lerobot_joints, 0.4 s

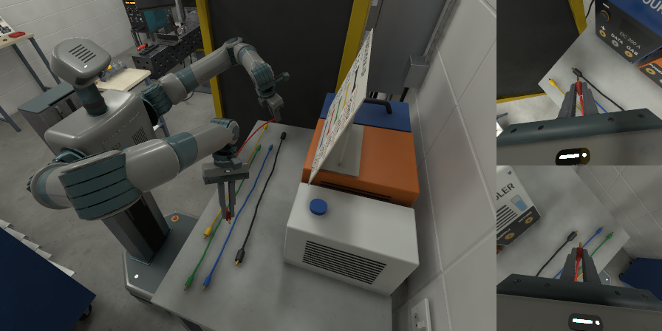R joints 122 14 -112 109 -72 91 -43, 531 -93 170, 10 -38 -92, -79 -59 15, 14. L joints 112 62 -100 119 84 -107 102, 533 444 170, 12 38 -92, 78 -61 -15, 14. Torso joints 638. Base. Camera 783 -477 820, -29 65 -71, 93 35 -6
{"right_j1.pos": 121.8, "right_j2.pos": 13.8, "right_j3.pos": -112.2, "right_j4.pos": 108.7, "right_j5.pos": -71.7, "right_j6.pos": 90.6, "right_j7.pos": -43.0, "right_grip.pos": 11, "left_j1.pos": 111.7, "left_j2.pos": 62.4, "left_j3.pos": -99.8, "left_j4.pos": 118.6, "left_j5.pos": 84.1, "left_j6.pos": -107.5, "left_j7.pos": 102.2, "left_grip.pos": 11, "t1.pos": 638.2, "forward.pos": 0.0, "left.pos": 0.0, "turn_left.pos": 0.0}

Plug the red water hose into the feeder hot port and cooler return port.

{"right_j1.pos": 120.9, "right_j2.pos": 17.6, "right_j3.pos": -108.5, "right_j4.pos": 112.7, "right_j5.pos": -76.7, "right_j6.pos": 87.4, "right_j7.pos": -57.6, "right_grip.pos": 0, "left_j1.pos": 110.5, "left_j2.pos": 56.1, "left_j3.pos": -96.1, "left_j4.pos": 122.6, "left_j5.pos": 88.4, "left_j6.pos": -101.8, "left_j7.pos": 95.6, "left_grip.pos": 0, "t1.pos": 638.1, "forward.pos": 0.0, "left.pos": 0.2, "turn_left.pos": 0.0}
